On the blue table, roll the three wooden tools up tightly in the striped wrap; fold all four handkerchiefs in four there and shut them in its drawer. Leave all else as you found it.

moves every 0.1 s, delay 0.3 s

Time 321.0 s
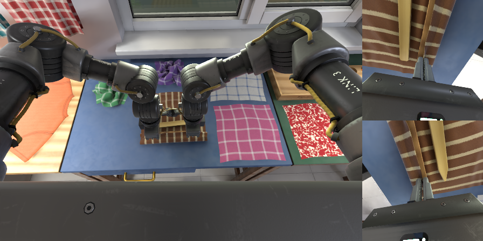C561 R513670322500600501496499600012e564566329 L478669320500600501504501400005e425571327 E500562

R500500504502500501500 L500500505502500500500
R500500505502500501505 L499500505502500500505
R500500505502500500500 L499500505
R500500505 L500499505501500500500
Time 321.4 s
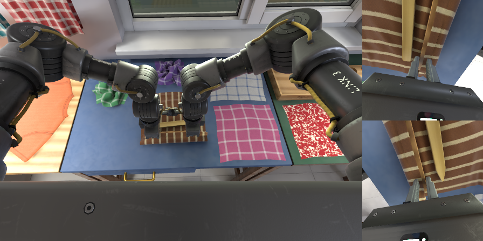C561 R513670324500600503496497600019e564566329 L478670322500600503504503400019e425571327 E500562

R499500505 L500499505
R500500506500500500504 L500500505501500500504
R500500505 L500500505
R500500505 L500500505
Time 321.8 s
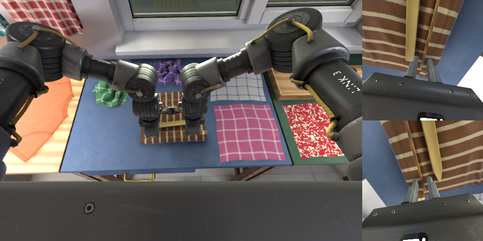C561 R513669326499600505496495600024e564566329 L478669324500600505504505400024e425571327 E500562

hold
hold
hold
R500498500
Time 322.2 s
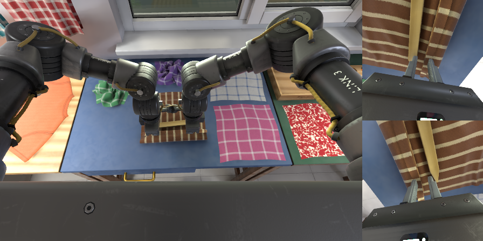C561 R513669328499600505496495600028e564566330 L478669326500600506504506400028e425571327 E500562

R500495500
R500493500499500500500
R500493500499500500503
R500494500499500500503
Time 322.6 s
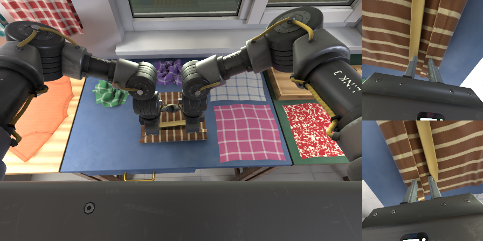C561 R513669328499600505496495600028e564566329 L478669326500600506504506400028e425571327 E500562

R500495500499500500503
R500497500
hold
hold
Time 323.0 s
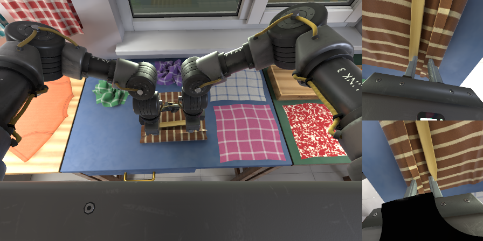C561 R513666328499600504496496600031e564564330 L478669326500600506504506400028e425571327 E500562

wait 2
R500498499500500500503 L500496500499500500503
R500496499500500500505 L500493501499500500506
R500495499 L500490501499500500500
R500496499500500500505 L500491500499500500506
R500497497 L500492497498500500500
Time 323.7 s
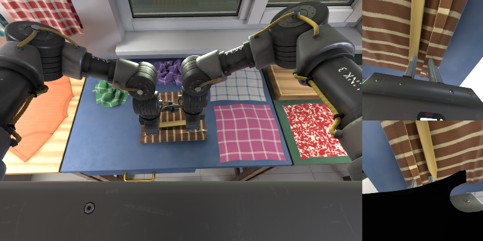C561 R513666328499600503496496600031e564563330 L478669326500600505504505400028e425571327 E500562

R500499495498500500505 L500494494497500500506
R500500493 L500496493497500500500
R501500493497500500500 L500497493
L500498495499500500500
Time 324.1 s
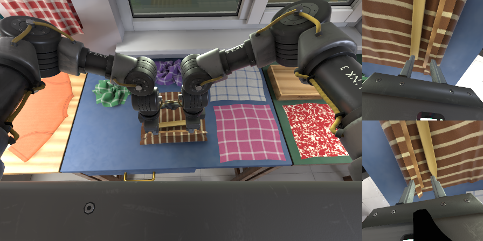C561 R513664327499600504496496600041e565562330 L478665326500600503504503400040e424568328 E500562

R500500498
hold
hold
hold
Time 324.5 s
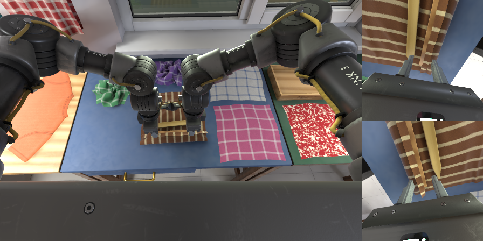C561 R513664325499600500496500600046e565562330 L478664323500600501504501400046e424568328 E500562

R498499503500500500497 L494493507500500497497
R495498505500499500496 L488487515500500495495
R492497507 L485485523500499494500
R490497507500498500500 L487488525500500494496e475486496
R489499508 L491493530
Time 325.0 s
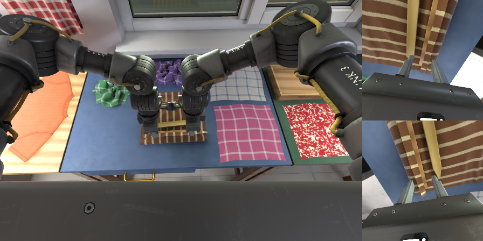C561 R513664325499600500496500600046e565562330 L477663324501600500504500400044e422567328 E500562

R489501509500498500496 L496497535500500499496
R487503510 L499501540
R485504511500498500500 L499502546500500500497
R484505510e482501497 L498503547
